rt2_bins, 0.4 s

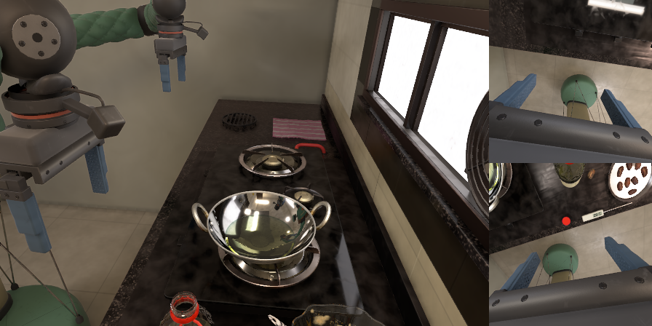R 713 -317 248, 0 0 -100, 0 -100 0, 110. L 628 271 258, 0 0 -100, 0 -100 0, 110. Camera 977 -611 499, -14 87 -47, 98 17 3

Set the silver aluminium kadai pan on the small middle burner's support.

0 132 140 128 129 123 109 0 151 110 127 129 122 109 0
